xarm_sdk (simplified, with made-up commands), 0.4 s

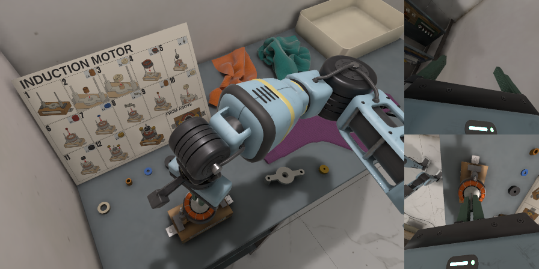R 435 -365 953, 0 0 -100, 86 -51 0, 8. L 172 196 652, 63 -16 -76, 18 98 -6, 110. Base. Camera 400 -170 1507, 8 -54 -84, -99 -15 0
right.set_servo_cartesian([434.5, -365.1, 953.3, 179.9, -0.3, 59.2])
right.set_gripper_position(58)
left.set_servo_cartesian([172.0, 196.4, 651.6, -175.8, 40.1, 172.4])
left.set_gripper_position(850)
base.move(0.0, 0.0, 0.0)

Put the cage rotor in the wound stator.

right.set_servo_cartesian([433.7, -364.6, 950.3, 179.9, -0.3, 59.2])
right.set_gripper_position(151)
left.set_servo_cartesian([171.9, 196.6, 651.5, -175.7, 40.1, 172.4])
base.move(0.1, 0.0, 0.0)
